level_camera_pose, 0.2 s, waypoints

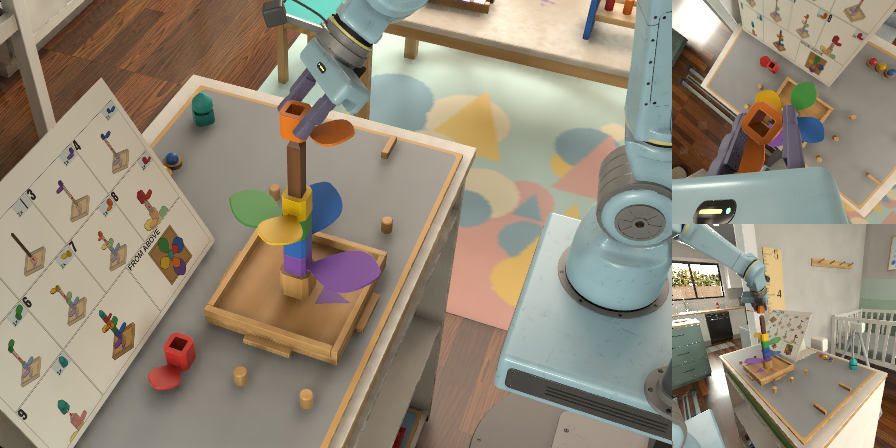R -47 700 890, -62 73 -29, -40 2 91, 38. Base. Camera 1036, 1 71 70, 100 -1 0
R488675473438573471460502591038 B500500500

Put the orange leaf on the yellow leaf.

R488677472438573471460502591029
